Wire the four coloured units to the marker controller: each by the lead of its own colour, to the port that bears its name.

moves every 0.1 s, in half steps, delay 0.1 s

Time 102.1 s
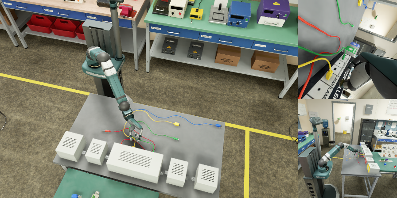C552 R477860435483539410598503482017t515524624i515569625m506543574e422789552

Rt500473501i500528500
Rt500470498i500529497
Rt501478496i501519496
Rt500489497
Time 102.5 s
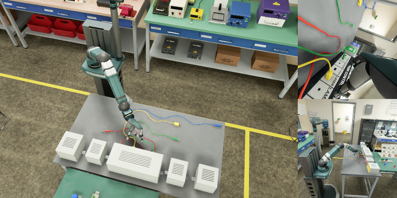C552 R477860435483539410598503482063t515495625i515601625m506543574e422789552

hold
Ri500503499
hold
hold
hold
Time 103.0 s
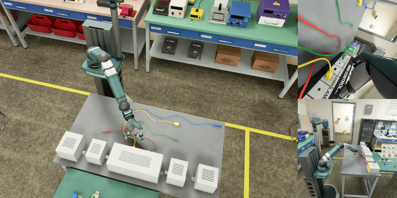C552 R477860435483539410598503482071t515488623i515604624m506543574e422789552

R483494513510506491500t500508501i500495501
R467490527517512481500t501516500i500487501
R462486531521516478500t500515498i500488501
R462488531521516476500t500512493i500492498
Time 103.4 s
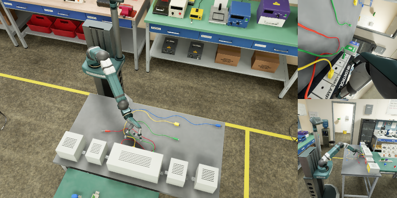C552 R474859438482546413598498478059t515496624i515597626m506543574e420785554

R462488529521518476500t500513485i500492489
R461490527521518478500t500510486i500489482
R460492524521518478500t501511490i501490485
R459492521521518478500t501510496i501491493
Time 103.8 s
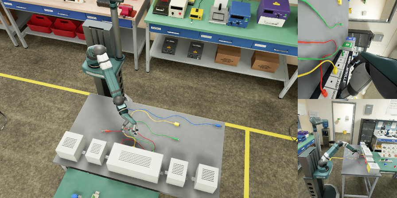C552 R466858445481562424592485465033t516514611i516581615m506543574e415777559

R459494520521520478500t501507498i501490498
R460496518518520479500i500494499
R459496515516520478500i500496500
R459498515518522479500i500498500
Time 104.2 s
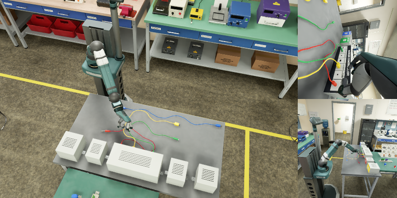C552 R457857450483576437583476449018t517523606i517570608m506543574e411772562

R459498513518522479500t500502500
R458500511516522478500t500503499i501495498m500500499
R458504511516522478500t500501500i500500499m500500501
R458506511514522477500i500501500m500500501
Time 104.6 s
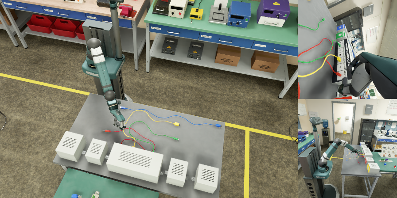C552 R449857454487586450569471433015t517525606i517567607m506543574e407768565

R458508511514524477500
R459512513515522480500i500501501
R461516516515522480500
R461518516515524480500
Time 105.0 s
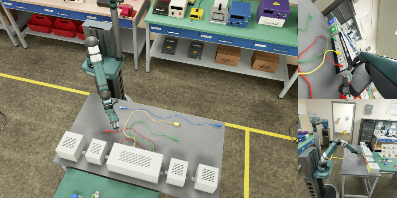C552 R440859457494592462551470420015t517526606i517568607m506543575e403766566

R461522516515524480500
R461524516515524480500
R462528518515524480500
R462530518514526479500
